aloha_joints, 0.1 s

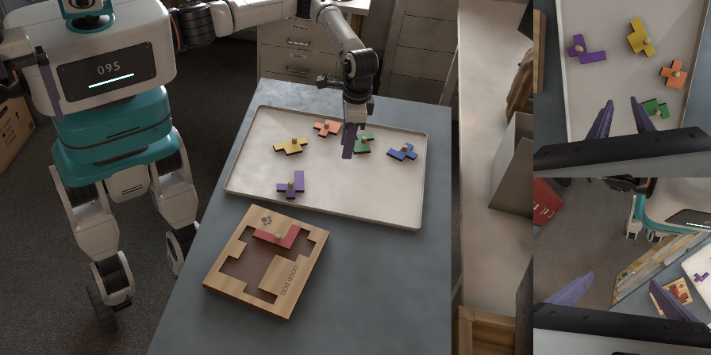R joints 160 41 -116 101 -36 105 -125, 312 -203 405, 0 0 -100, 0 100 0, 128. L joints 114 90 -115 103 -90 89 -110, 366 506 78, 0 -1 -100, -85 53 0, 40. Torso joints 375. Base. Camera 1134 -173 1023, -59 34 -73, 48 87 2
[1.997, 1.577, -2.006, 1.790, -1.569, 1.562, -1.913, 0.31, 2.797, 0.718, -2.017, 1.765, -0.634, 1.841, -2.174, 1.00, 0.375, 0.000, 0.000, 0.000]

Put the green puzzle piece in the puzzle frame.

[1.979, 1.680, -1.966, 1.712, -1.610, 1.589, -1.977, 0.31, 2.798, 0.718, -2.018, 1.766, -0.635, 1.841, -2.174, 1.00, 0.375, 0.000, 0.000, 0.000]
